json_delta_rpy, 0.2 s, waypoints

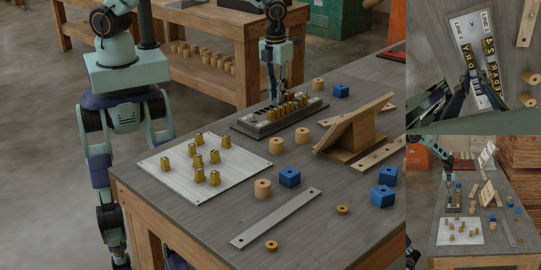R 319 464 62, 2 1 -100, 93 36 2, 19. Base. Camera 1637 -174 704, -85 24 -47, 31 95 -7

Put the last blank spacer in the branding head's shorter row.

{"arm": {"position": {"x": 0.2, "y": 0.4, "z": -4.3}, "rotation": {"roll": 0.2, "pitch": -0.2, "yaw": 0.0}, "grip": 0.10}, "base": {"forward": 0.0, "left": 0.1, "turn_left": 0.0}}
